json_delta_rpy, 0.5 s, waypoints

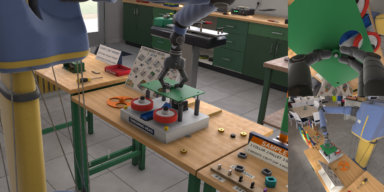R 587 -261 952, -3 5 -100, -85 52 5, 18, tips 0 -23 158, 15 19 161, -15 17 161. Base. Camera -515 -1518 1548, 55 75 -36, 81 -58 3

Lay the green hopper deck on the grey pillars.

{"arm": {"position": {"x": 0.3, "y": -0.4, "z": -3.4}, "grip": 0.03, "thumb": {"thumb_x": 0.0, "thumb_y": 12.0, "thumb_z": -5.0}, "index": {"index_x": 0.0, "index_y": -15.0, "index_z": -9.0}, "middle": {"middle_x": 0.0, "middle_y": -12.3, "middle_z": -7.0}}, "base": {"forward": -0.5, "left": -0.1, "turn_left": 0.0}}
